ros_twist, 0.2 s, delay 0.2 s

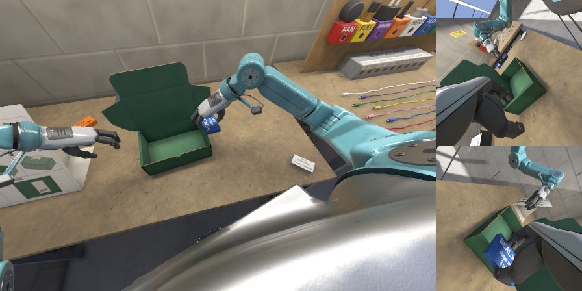R 486 -176 134, 30 -4 -95, 14 99 0, 51, tips 15 13 124, 21 79 125, 4 80 125. L 522 163 145, 21 -8 -97, -3 100 -9, 52, tips 15 -14 124, 21 -80 125, 4 -80 125. Base. Head -28 56. Camera 150 -33 522, 49 -26 -83, -47 -88 0

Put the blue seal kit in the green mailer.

right_twist: {linear: {x: 0.052, y: 0.163, z: -0.085}, angular: {x: -0.02, y: 0.01, z: 0.04}}
right_gripper: {position: 0.036}
right_thumb: {thumb_x: 0.000, thumb_y: 0.000, thumb_z: 0.000}
right_index: {index_x: 0.000, index_y: 0.000, index_z: 0.000}
right_middle: {middle_x: 0.000, middle_y: 0.000, middle_z: 0.000}
left_twist: {linear: {x: 0.000, y: 0.000, z: 0.000}, angular: {x: 0.00, y: 0.00, z: 0.00}}
left_gripper: {position: 0.052}
left_thumb: {thumb_x: 0.000, thumb_y: 0.000, thumb_z: 0.000}
left_index: {index_x: 0.000, index_y: 0.000, index_z: 0.000}
left_middle: {middle_x: 0.000, middle_y: 0.000, middle_z: 0.000}
cmd_vel: {linear: {x: 0.000, y: 0.000}, angular: {z: 0.00}}
head: {pan: 0.00, tilt: 0.00}
